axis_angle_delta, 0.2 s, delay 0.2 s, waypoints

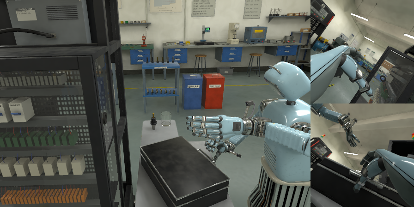R 383 -37 107, 53 74 -43, 29 32 90, 85, tips 16 39 127, 24 141 127, 7 140 127, -11 141 122, -28 143 107. L 506 247 460, 84 -52 -16, -55 -78 -31, 108, tips 16 -23 126, 25 -155 127, 7 -155 127, -11 -156 122, -28 -156 103. Camera 593 987 817, 10 -93 -37, -100 -10 -2

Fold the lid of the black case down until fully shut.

right position: -0.8 -5.0 1.5; rotation: -0.40 0.89 0.21 0.7; gripper: 8.5; thumb: 0.0 -0.1 0.0; index: 0.0 0.0 0.0; middle: 0.0 -0.1 0.0; ring: 0.0 0.0 0.0; little: 0.0 0.0 0.0
left position: 0.0 0.0 0.0; rotation: 0.14 0.70 0.70 0.1
